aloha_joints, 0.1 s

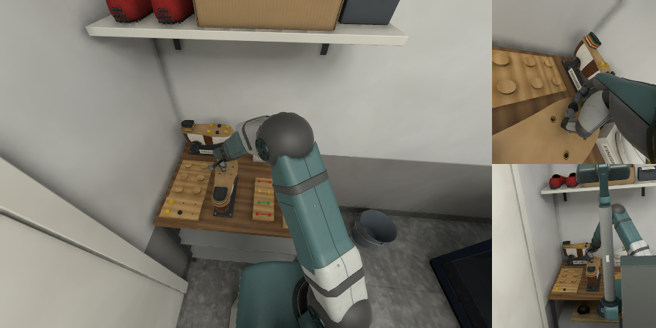R joints -33 40 101 2 0, 565 346 126, 0 0 -100, 84 54 0, 10, tips 20 30 107, 18 64 109, 7 44 70. Torso joints 652. Base. Head 5 50. Camera 16 180 813, 64 6 -77, 9 -100 0
[-0.576, 0.694, 1.769, 0.029, 0.001, 0.10, 0.020, 0.030, 0.107, 0.018, 0.064, 0.109, 0.007, 0.044, 0.070, 0.652, 0.000, 0.000, 0.000, 0.088, 0.874]

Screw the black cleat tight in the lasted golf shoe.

[-0.575, 0.694, 1.767, 0.032, 0.000, 0.11, 0.011, 0.030, 0.107, 0.026, 0.064, 0.109, 0.007, 0.044, 0.069, 0.652, 0.000, 0.000, 0.000, 0.089, 0.874]
